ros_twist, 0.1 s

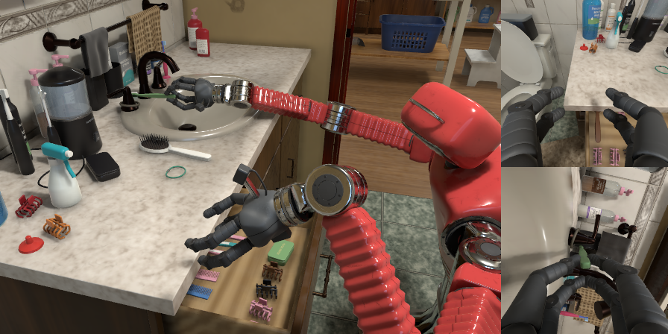R 1006 -247 903, 100 4 -6, 5 22 97, 6, tips 18 -11 146, 18 11 147, -18 5 145, -18 -4 145. L 629 420 937, 85 0 -53, 0 -100 0, 62, tips 18 39 147, 18 -39 147, -18 -39 147, -18 39 147. Camera 413 917 1392, 23 -82 -52, -96 -27 -1

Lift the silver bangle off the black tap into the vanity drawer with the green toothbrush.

right_twist: {linear: {x: 0.000, y: 0.000, z: 0.000}, angular: {x: 0.00, y: 0.00, z: 0.00}}
right_gripper: {position: 0.000}
right_thumb: {thumb_x: 0.000, thumb_y: 0.000, thumb_z: 0.000}
right_index: {index_x: 0.000, index_y: 0.000, index_z: 0.000}
right_middle: {middle_x: 0.000, middle_y: 0.000, middle_z: 0.000}
right_ring: {ring_x: 0.000, ring_y: 0.000, ring_z: 0.000}
left_twist: {linear: {x: 0.000, y: 0.000, z: 0.000}, angular: {x: 0.00, y: 0.00, z: 0.00}}
left_gripper: {position: 0.063}
left_thumb: {thumb_x: 0.000, thumb_y: 0.000, thumb_z: 0.000}
left_index: {index_x: 0.000, index_y: 0.000, index_z: 0.000}
left_middle: {middle_x: 0.000, middle_y: 0.000, middle_z: 0.000}
left_ring: {ring_x: 0.000, ring_y: 0.000, ring_z: 0.000}
